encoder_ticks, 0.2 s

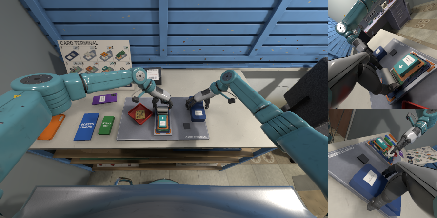R joints 52 26 -44 57 84 -78 -79, 524 -191 48, 0 1 -100, 0 100 1, 92, tips 15 -7 124, 21 100 126, 4 100 125. L joints 78 18 -97 70 110 -46 -53, 496 6 89, 0 0 -100, 1 100 0, 34, tips 15 -13 125, 15 -80 125, 7 -43 65. Torso joints 373. Base. Head 0 54. Camera 120 0 599, 58 0 -81, 0 -100 0
2639,2345,1550,2695,2999,1165,1146,92,15,-7,124,21,100,126,4,100,125,2940,2257,945,2839,3294,1521,1450,34,15,-13,125,15,-80,125,7,-43,65,373,0,0,2048,2048,2667

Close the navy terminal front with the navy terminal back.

2636,2340,1550,2681,2996,1172,1134,92,15,-6,124,21,101,126,4,100,125,2937,2256,945,2837,3292,1522,1449,19,16,-19,124,16,-73,125,7,-43,65,373,0,0,2048,2048,2667
